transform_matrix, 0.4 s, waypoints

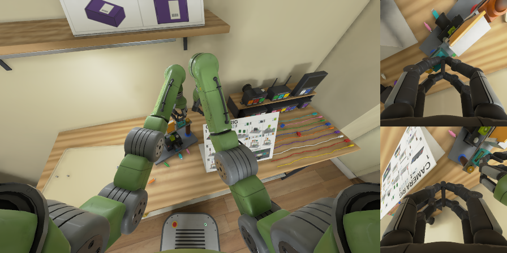R 564 -71 1160, 23 -13 -96, 48 88 0, 6, tips 18 -11 146, 18 11 147, -18 5 146, -18 -6 146. L 609 65 1059, -2 0 -100, 22 98 0, 5, tips 18 9 146, 18 -12 146, -18 -5 145, -18 4 145. Base. Head 0 52. Camera 110 0 1616, 61 0 -79, 0 -100 0
right matrix: -0.845 0.482 0.231 0.564 0.465 0.876 -0.125 -0.071 -0.263 0.002 -0.965 1.160; gripper: 0.006; thumb: 0.018 -0.011 0.146; index: 0.018 0.011 0.147; middle: -0.018 0.005 0.146; ring: -0.018 -0.006 0.146
left matrix: -0.975 0.221 -0.018 0.609 0.221 0.975 0.003 0.065 0.019 -0.001 -1.000 1.059; gripper: 0.005; thumb: 0.018 0.009 0.146; index: 0.018 -0.012 0.146; middle: -0.018 -0.005 0.145; ring: -0.018 0.004 0.145
base: 0.000 0.000 0.000
head: 0.001 0.909

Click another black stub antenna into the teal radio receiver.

right matrix: -0.845 0.482 0.231 0.565 0.465 0.876 -0.127 -0.071 -0.263 0.000 -0.965 1.159; gripper: 0.000; thumb: 0.018 0.002 0.140; index: 0.018 -0.010 0.138; middle: -0.018 -0.012 0.136; ring: -0.018 0.011 0.136
left matrix: -0.975 0.221 -0.018 0.609 0.221 0.975 0.004 0.064 0.018 -0.001 -1.000 1.059; gripper: 0.010; thumb: 0.018 0.012 0.145; index: 0.018 -0.015 0.146; middle: -0.018 -0.009 0.145; ring: -0.018 0.008 0.145
